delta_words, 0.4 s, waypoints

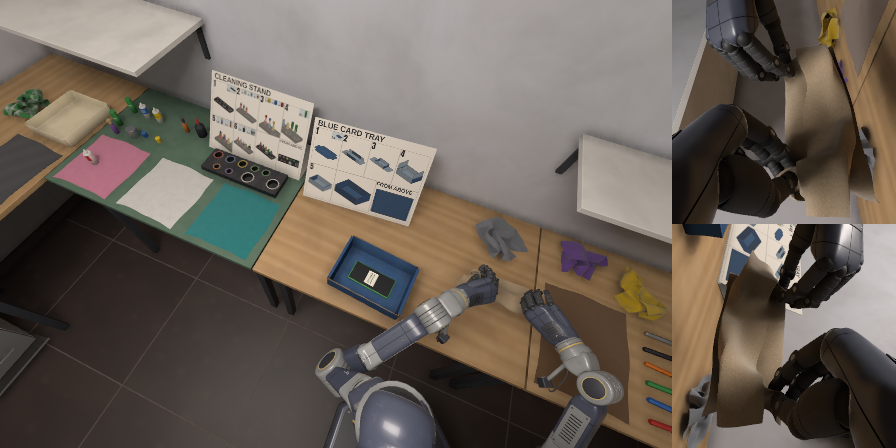R 584 823 254, 33 51 79, -80 -30 53, 0, tips 16 46 122, 23 58 126, 4 54 125, -12 50 121, -27 52 109. L 444 822 315, 34 51 79, -93 29 22, 0, tips 15 -44 122, 20 -58 125, 5 -59 125, -12 -52 122, -28 -55 109. Base. Camera 1004, 4 86 50, 100 -5 0

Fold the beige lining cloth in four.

R right 8 up 3 away 19 tipaway 14 tipright 6t502515493i497485494m501495498r500501500l500500500 L right 9 up 2 away 19 tipaway 14 tipright 6t502484493i500513495m500507497r500500500l500500500 B500500500
